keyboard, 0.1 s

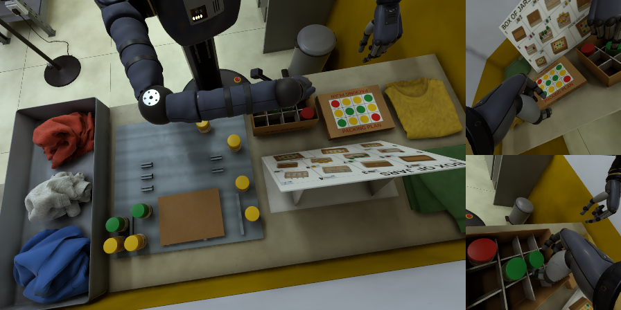R 159 644 379, 3 100 2, 62 -3 79, 31, tips 16 14 124, 15 76 126, 6 45 63, -10 43 56, -22 42 51. L 383 580 495, 0 100 0, -16 0 99, 13, tips 15 -27 124, 15 -66 125, 7 -44 74, -10 -40 66, -22 -39 59. Base. Camera 733, -5 96 28, 100 6 0

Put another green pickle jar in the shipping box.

R> a13 r6 s9 k1 e3 z13 thumb 0 1 0 ring 0 2 2 little -1 2 1
